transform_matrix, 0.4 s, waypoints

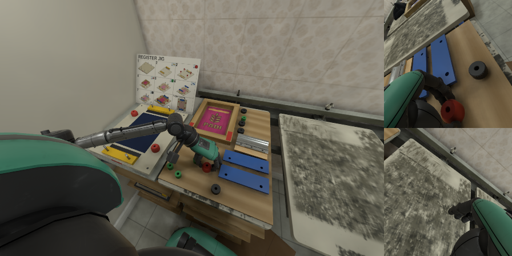R 447 -328 956, 1 -2 -100, 100 -1 1, 96, tips 15 -12 123, 21 106 124, 4 106 125, -13 107 122, -28 104 102. L 353 162 826, -1 0 -100, -31 95 0, 30, tips 15 -24 124, 24 -70 126, 6 -70 125, -10 -40 63, -21 -39 57. Base. Head 30 38. Camera 120 71 1286, 60 38 -71, 49 -87 -5
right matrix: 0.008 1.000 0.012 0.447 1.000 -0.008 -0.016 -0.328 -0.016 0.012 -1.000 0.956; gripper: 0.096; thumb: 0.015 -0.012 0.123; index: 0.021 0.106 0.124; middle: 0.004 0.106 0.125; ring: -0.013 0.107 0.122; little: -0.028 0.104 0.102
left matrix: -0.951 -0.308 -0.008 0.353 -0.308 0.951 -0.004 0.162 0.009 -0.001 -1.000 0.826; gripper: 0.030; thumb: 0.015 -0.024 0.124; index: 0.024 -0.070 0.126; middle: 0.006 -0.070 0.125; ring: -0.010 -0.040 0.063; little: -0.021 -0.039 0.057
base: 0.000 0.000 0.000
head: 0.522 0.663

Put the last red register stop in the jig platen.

right matrix: 0.002 1.000 0.005 0.447 1.000 -0.002 -0.017 -0.327 -0.017 0.005 -1.000 0.957
left matrix: -0.951 -0.309 -0.014 0.348 -0.309 0.951 -0.007 0.171 0.016 -0.002 -1.000 0.886; gripper: 0.015; thumb: 0.017 -0.041 0.120; index: 0.023 -0.059 0.124; middle: 0.006 -0.060 0.122; ring: -0.010 -0.040 0.059; little: -0.021 -0.040 0.054
head: 0.525 0.662
